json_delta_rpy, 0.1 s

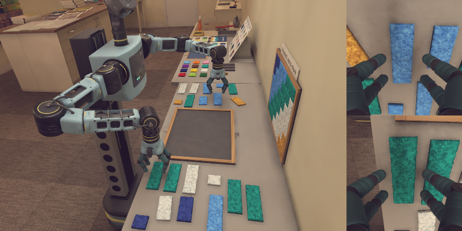R 274 -397 48, 0 0 -100, 100 3 0, 52, tips 19 -34 131, 19 34 131, -19 34 131, -19 -34 131. L 485 230 67, 0 0 -100, -100 -6 0, 52, tips 19 34 131, 19 -34 131, -19 -34 131, -19 34 131. Base. Camera 516 -1057 711, -19 82 -53, 98 18 -7

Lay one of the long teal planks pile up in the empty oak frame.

{"right": {"position": {"x": -0.1, "y": -0.1, "z": -2.4}, "grip": 0.46}}
